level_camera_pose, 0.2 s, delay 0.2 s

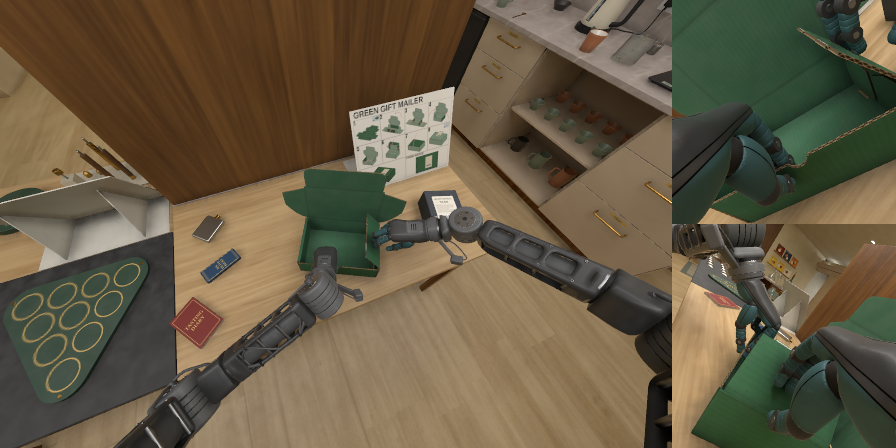R 141 609 276, -40 92 4, -91 -40 12, 27, tips 15 26 124, 23 67 125, 6 68 125, -10 41 66. L -17 662 233, 0 99 12, 2 12 -99, 0, tips 14 -37 124, 24 -48 125, 5 -50 125, -10 -43 55. Base. Head 0 60. Camera 1505, 0 87 50, 100 0 0
R535652319460592504409460512027t500500500i500500500m500500500r500500500 L496666308500599512502512401000t500500500i500500500m500500500r500500500 B500500500 E500500

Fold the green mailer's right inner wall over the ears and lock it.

R532658319462592504409461513032t500499500i500503500m500505501 L495668307500599511502511401000t506469486i495515493m500514492
